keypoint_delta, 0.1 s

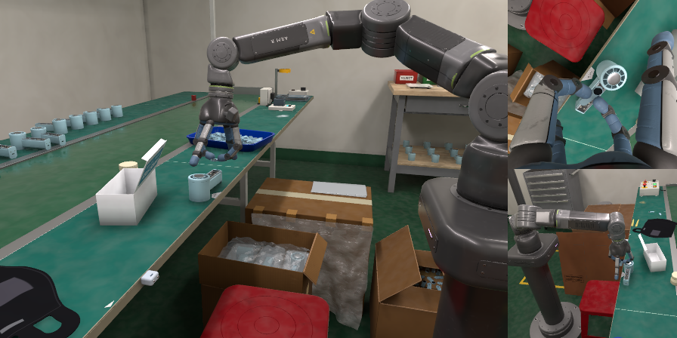R -93 272 879, -9 98 -18, -92 -1 39, 9, tips 0 -12 132, 103 0 138, 0 12 132, -102 0 139. Camera 1111, 0 32 95, 100 0 0

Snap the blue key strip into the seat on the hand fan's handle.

R477519523497497495511498485t500502498i500500500m500496497r498500498
